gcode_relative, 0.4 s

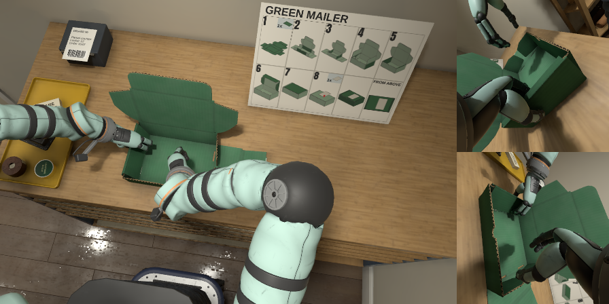R 456 -65 114, 16 -23 -96, 85 52 1, 50, tips 13 8 104, 18 70 105, 3 71 105. L 526 97 36, 14 1 -99, -6 100 0, 21, tips 13 -24 104, 18 -57 105, 4 -58 106. Base. Camera 214 -200 950, 34 5 -94, 14 -99 0

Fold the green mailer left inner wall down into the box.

T1 G91 G1 X-1.2 Y-37.7 Z-2.6 A-6.1 B-10.6 C-31.7 S50.1
T2 G91 G1 X-0.1 Y0.8 Z0.0 A0.0 B0.0 C0.0 S19.4
